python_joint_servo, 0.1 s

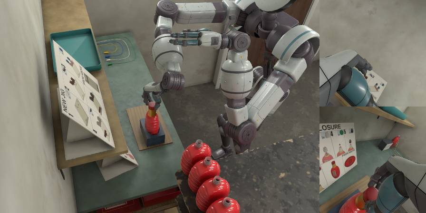R joints 116 17 -104 89 77 -108 145, 738 -26 1071, 1 1 -100, 24 -97 -1, 33, tips 22 30 153, 34 83 154, 9 84 154. L joints 69 14 -19 138 12 -85 93, 634 24 1491, 61 -78 -14, -77 -54 -35, 119, tips 21 14 152, 30 -130 154, 6 -130 154. Torso joints 515. Base. Camera 1239 911 2188, -34 -59 -73, -88 48 3
right.servo_j([2.018, 0.296, -1.818, 1.555, 1.342, -1.892, 2.536])
right.gripper.move(0.033)
right.move_thumb(0.022, 0.030, 0.153)
right.move_index(0.034, 0.083, 0.154)
right.move_middle(0.009, 0.084, 0.154)
left.servo_j([1.207, 0.252, -0.339, 2.402, 0.208, -1.477, 1.630])
left.gripper.move(0.119)
left.move_thumb(0.021, 0.014, 0.152)
left.move_index(0.030, -0.130, 0.154)
left.move_middle(0.006, -0.130, 0.154)
torso.move(0.515)
base.move(0.000, 0.000, 0.000)

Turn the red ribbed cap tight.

right.servo_j([2.069, 0.235, -1.899, 1.448, 1.530, -1.909, 2.713])
right.gripper.move(0.018)
right.move_thumb(0.024, 0.048, 0.149)
right.move_index(0.033, 0.075, 0.153)
right.move_middle(0.009, 0.074, 0.151)
left.servo_j([1.212, 0.249, -0.342, 2.401, 0.206, -1.480, 1.630])
